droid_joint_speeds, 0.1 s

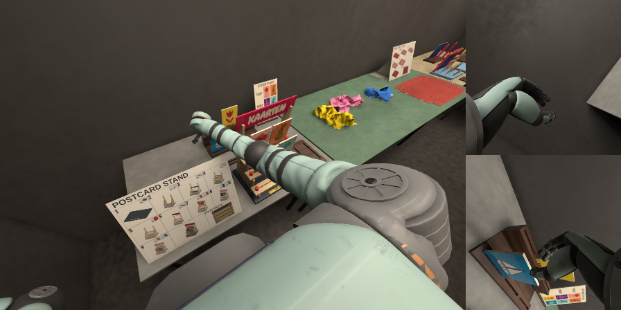R joints 52 14 -25 44 14 -75 42, 653 -253 181, -1 -50 -87, 100 -1 0, 27, tips 13 21 105, 18 63 108, 4 58 105. L joints 35 14 60 125 111 -155 32, 404 424 441, 49 -14 -86, -83 23 -51, 20, tips 12 -23 105, 20 -56 106, 5 -56 106. Torso joints 411. Base. Head -30 50. Camera 64 -37 739, 55 -32 -77, -50 -87 1

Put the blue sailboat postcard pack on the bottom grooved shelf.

[-0.03, 0.04, -0.09, -0.29, -0.10, 0.40, -0.04, 0.75, 0.000, 0.034, -0.010, 0.010, -0.055, -0.015, 0.010, -0.011, -0.005, 0.00, 0.00, 0.00, 0.00, 0.00, 0.00, 0.00, 0.75, 0.000, 0.000, 0.000, 0.000, 0.000, 0.000, 0.000, 0.000, 0.000, 0.000, 0.000, 0.000, 0.00, 0.00, 0.00]
